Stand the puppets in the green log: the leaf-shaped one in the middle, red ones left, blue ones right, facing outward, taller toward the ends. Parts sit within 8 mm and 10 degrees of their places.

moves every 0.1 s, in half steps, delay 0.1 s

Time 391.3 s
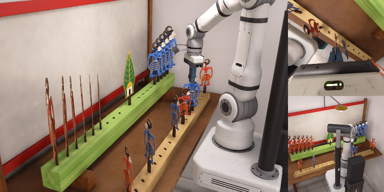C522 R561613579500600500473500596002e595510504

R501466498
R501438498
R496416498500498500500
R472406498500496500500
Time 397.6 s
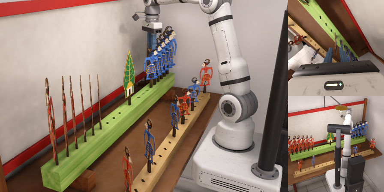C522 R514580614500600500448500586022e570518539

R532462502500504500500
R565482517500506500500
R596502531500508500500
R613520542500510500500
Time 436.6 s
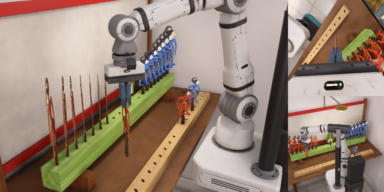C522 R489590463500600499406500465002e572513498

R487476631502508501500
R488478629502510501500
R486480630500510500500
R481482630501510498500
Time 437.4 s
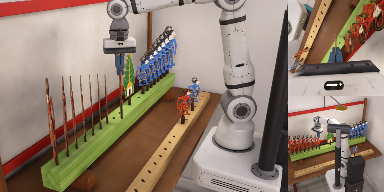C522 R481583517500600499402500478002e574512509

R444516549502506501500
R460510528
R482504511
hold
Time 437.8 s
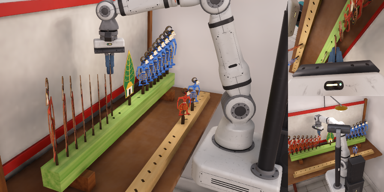C522 R471585526500600500402500481002e563515512

hold
hold
hold
R504500497
R509500495
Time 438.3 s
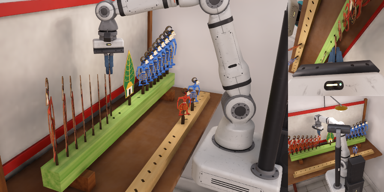C522 R471586526500600500402500481002e562515513

R511502494
R511502494
R507504494
R506504496
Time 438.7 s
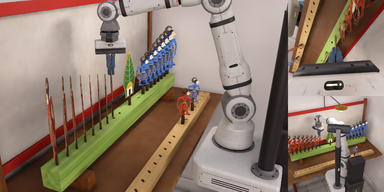C522 R473586525500600500402500481002e564514512

R503508499
R500510500
R500510500
R500510500
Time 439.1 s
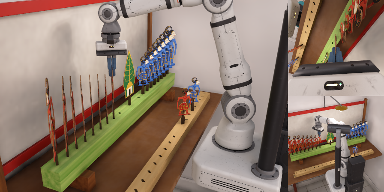C522 R473588525500600500402500481002e565514512

R502512501
R500512500
R500512500
R500512500
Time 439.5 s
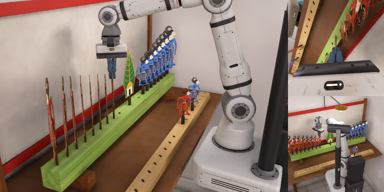C522 R473590525500600500402500481002e564514512

R500512500
R500510500
R500510500
R500512500
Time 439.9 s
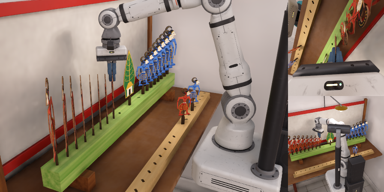C522 R473592525500600500402500481002e564515512

R500512500
R500510500
R500508500
R500506500
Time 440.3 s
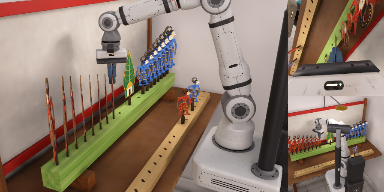C522 R473595525500600500402500481002e563515512

hold
hold
R500500500
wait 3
R500500500500500500520
hold
hold
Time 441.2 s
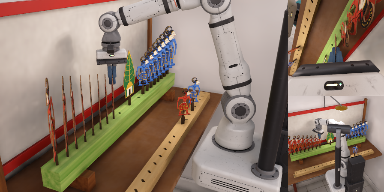C522 R473596525500600500402500481002e563515512

hold
hold
hold
hold
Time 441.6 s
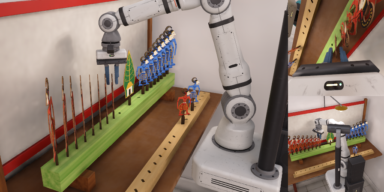C522 R473596525500600500402500481022e563515512

hold
hold
hold
R500486500
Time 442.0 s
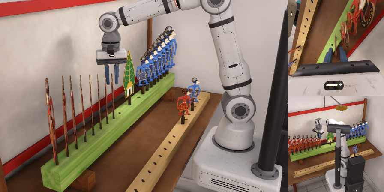C522 R473596525500600500402500481022e563515512

R500468500
R497444501500502500500
R497428501501504498500
R505428504501510498500
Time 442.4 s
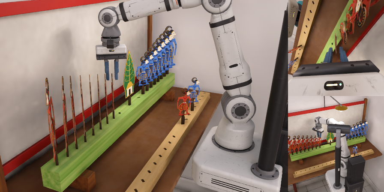C522 R473591525500600500402500481022e564514512

R515442509500518500500
R538468518500528500500
R561492526500538500500
R585518535500548500500
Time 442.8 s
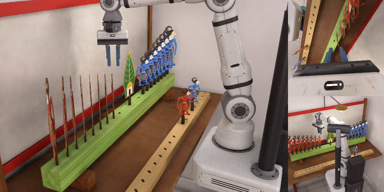C522 R475578526500600500400500491022e569513512

R601532538500554500500
R609542542501558498500
R610548543501558498500
R610552543501558498500
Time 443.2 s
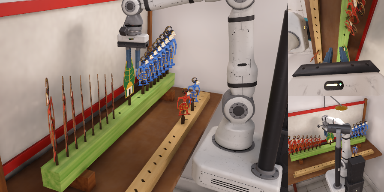C522 R497583535500600500405500532022e586510510

R613550542500558500500
R610550543500560500500
R610550543501560498500
R607550541501558498500
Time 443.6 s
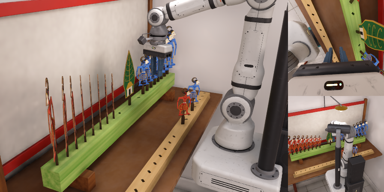C522 R520594544499600500428500569022e602510504

R603548539501554498500
R590540535501546498500
R572532529501538498500
R550522521501526498500
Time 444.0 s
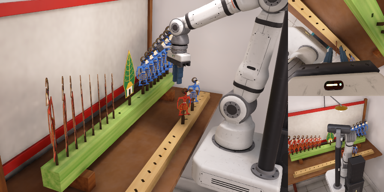C522 R542604551499600500460500592022e609512495

R529514514501516498500
R512506508
R503502504501502498500
hold
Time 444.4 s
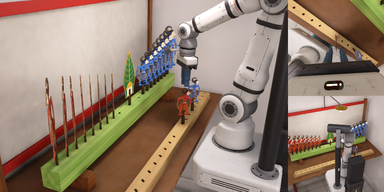C522 R549608554500600500473500596022e609513492

hold
R502524501
R503550499
R502564501
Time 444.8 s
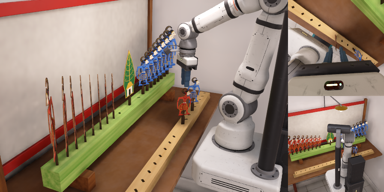C522 R550609555500600500473500596022e608512493

R500558500
R500536500
hold
hold
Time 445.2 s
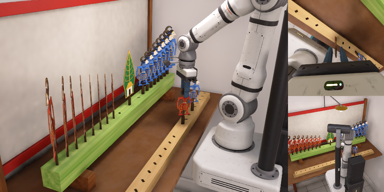C522 R550620555500600500473500596022e603511498

hold
R500500500500498500478
hold
R500500500500500500500
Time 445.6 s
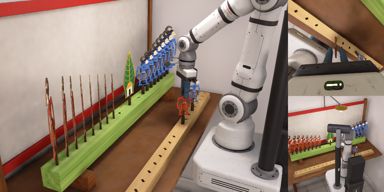C522 R550621555500600500472500596022e603511498

hold
hold
hold
R500496500
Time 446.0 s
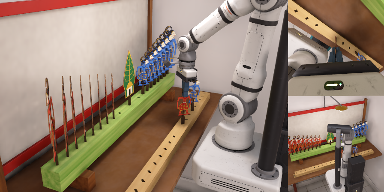C522 R550621555500600500472500596002e603511498

R500484500
R500468500
R502440501
R498418499
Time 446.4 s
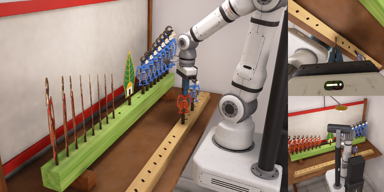C522 R550618555500600500473500596002e605511496

R484416492500510500500
R464428483498524499500
R436444472498542499500
R414456462500558500500
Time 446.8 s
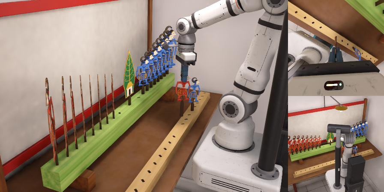C522 R546601553500600500481500598002e610513492

R399464455500568500500
R392466452498572499500
R388470452497574501500
R388472452499576502500
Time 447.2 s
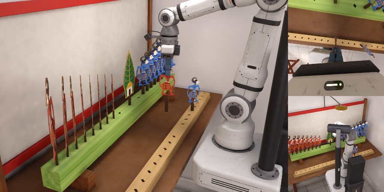C522 R529593546501600501520499598002e606511502

R388474452499576502500
R389476455500576500500
R392486463500574500500
R398496472499570502500
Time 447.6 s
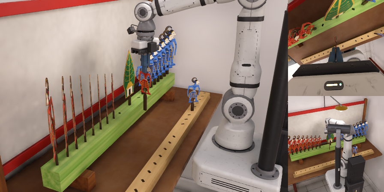C522 R503587534501600500573499568002e590510509

R415506493499562502500
R432512513499550502500
R455514521500536500500
R475510517500522500500
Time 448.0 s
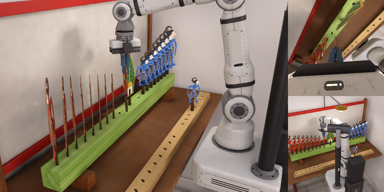C522 R485587532500600500596500529002e574512512

R489504508
hold
hold
hold
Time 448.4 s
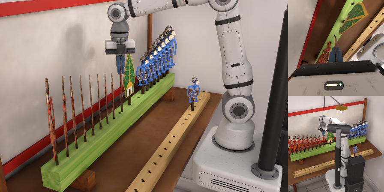C522 R481588534500600500598500520002e570513513

R497500501500502500500
R494500504
R491502505500500500500
R489502504
R489502504
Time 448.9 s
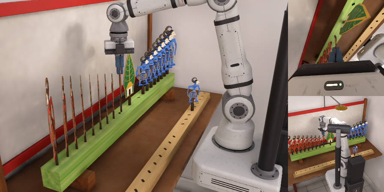C522 R480589535500600500598500519002e569513514

R492502503
R496506503
R500510500
R500512500
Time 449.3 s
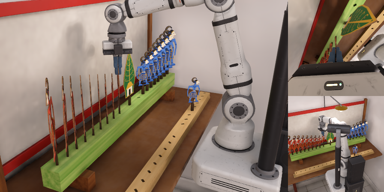C522 R478589536500600500598500519002e567514514

R500510500
R500510500
R500512500
R500512500
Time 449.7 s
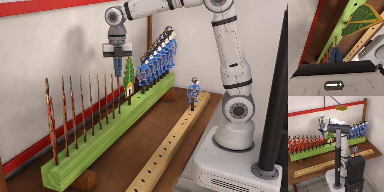C522 R478591536500600500598500519002e567514514

R500512500
R500510500
R500510500
R500512500
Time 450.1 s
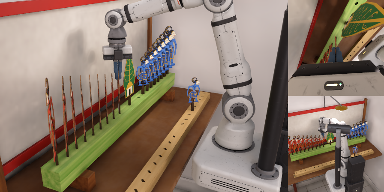C522 R478594536500600500598500519002e566514515

R500512500
R500512500
R500510500
R500510500
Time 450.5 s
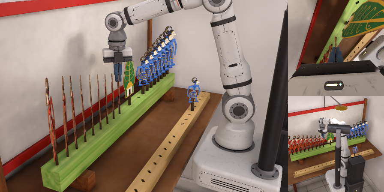C522 R478597536500600500598500519002e566514515

R500508500
hold
hold
R500500500500500500520
hold
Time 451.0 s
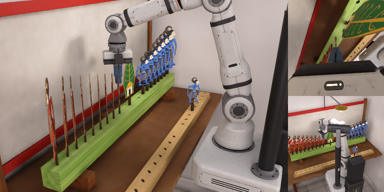C522 R478599536500600500598500520002e565514515

hold
hold
hold
hold
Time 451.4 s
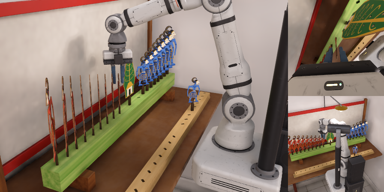C522 R478599536500600500598500520022e565514515

hold
hold
hold
hold
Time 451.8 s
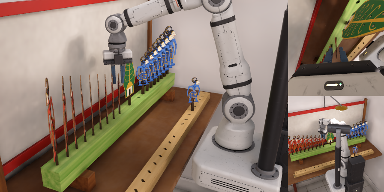C522 R478599536500600500598500520022e565514515

hold
hold
R499484502
R500466500
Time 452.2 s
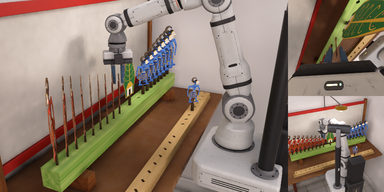C522 R478598536500600500598500520022e565514515

R502446496500502500500
R505432489500504500500
R512430488500512500500
R525440494500518500500
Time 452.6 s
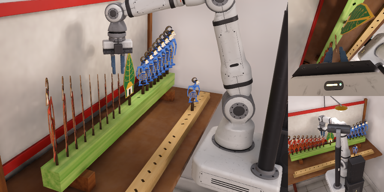C522 R479586534500600500599500517022e568513514

R547464513500526500500
R571486533500534500500
R592508549500542500500
R604522562500546500500
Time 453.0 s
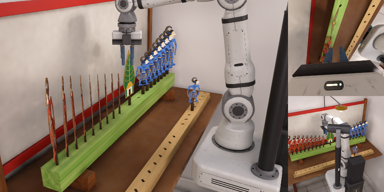C522 R490580538500600500600500496022e578511512

R607532570501550498500
R605536573501550498500
R603540572501550498500
R603540572501550498500
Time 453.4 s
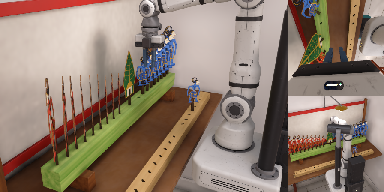C522 R510586551500600500594500465022e592510509

R604540575503550499500
R603540577503550499500
R603540577501550498500
R601540576501550498500
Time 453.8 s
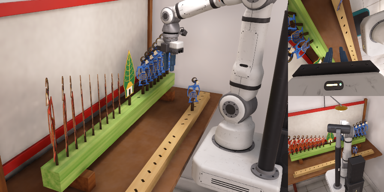C522 R535595568499600500572500430022e597510504

R601540576501548498500
R600540573501548498500
R590536566501544498500
R573530556501536498500
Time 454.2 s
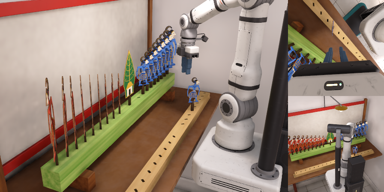C522 R556604583499600499543500410022e595510505

R552520540503524499500
R532512526503514499500
R515504511501506498500
hold
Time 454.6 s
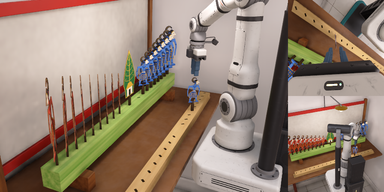C522 R566608590499600500528500404022e593510509

hold
hold
hold
hold
